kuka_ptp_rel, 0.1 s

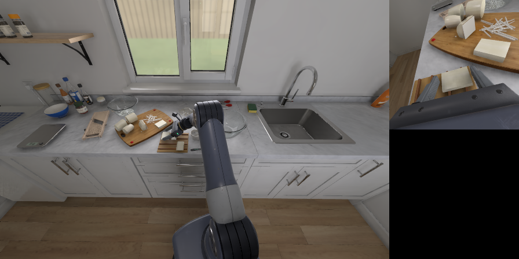R joints 8 62 63 66 63 65, 683 100 941, 27 79 -55, 94 -33 -1, 77. Torso joints 528. Base. Camera 21 126 1560, 70 -24 -67, -32 -95 0

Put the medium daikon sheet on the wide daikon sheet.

PTP_REL {A1 0.01, A2 0.08, A3 0.00, A4 0.04, A5 -0.03, A6 -0.09}
